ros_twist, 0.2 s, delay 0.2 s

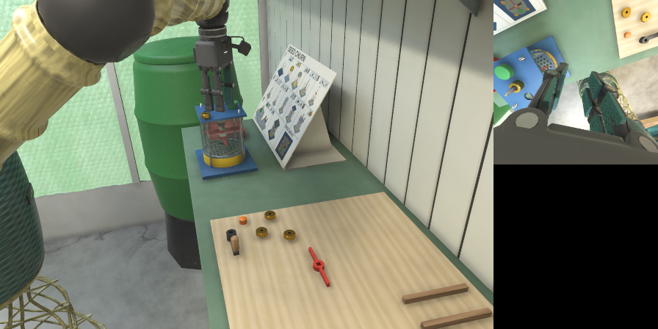R 668 -3 243, 0 0 -100, -71 -71 0, 35. Base. Camera 445 -900 555, 26 84 -47, 94 -33 -6

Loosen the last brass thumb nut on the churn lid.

twist: {linear: {x: -0.029, y: 0.147, z: -0.033}, angular: {x: 0.00, y: -0.02, z: -0.69}}
gripper: {position: 0.035}
cmd_vel: {linear: {x: 0.000, y: 0.000}, angular: {z: 0.00}}
